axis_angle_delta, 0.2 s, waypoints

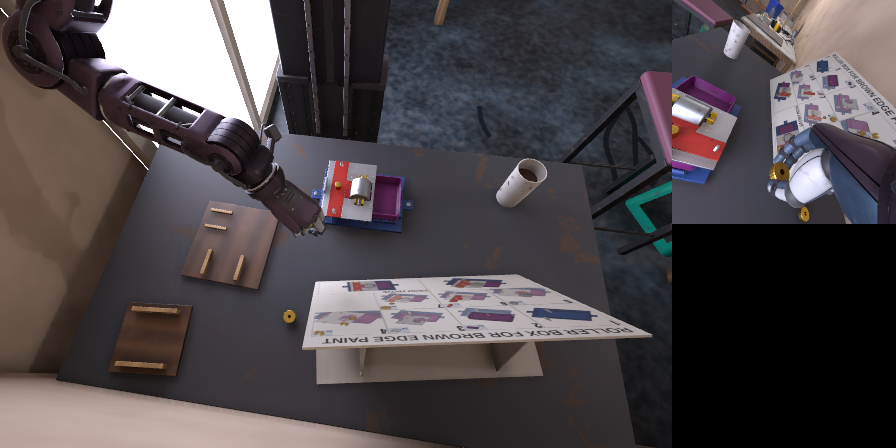R 325 9 129, 0 0 -100, 38 93 0, 17, tips 13 25 104, 20 54 105, 5 55 105, -8 35 48, -18 34 44. Base. Camera 575 107 694, -41 -7 -91, -14 99 -1

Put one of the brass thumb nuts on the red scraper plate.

position: -1.0 0.6 0.0; rotation: 0.02 0.03 1.00 10.2; gripper: 0.2; thumb: 0.2 2.1 -0.8; index: -0.2 -1.1 -0.4; middle: 0.0 -1.0 -0.4; ring: 0.0 0.0 0.1; little: 0.0 0.0 0.0
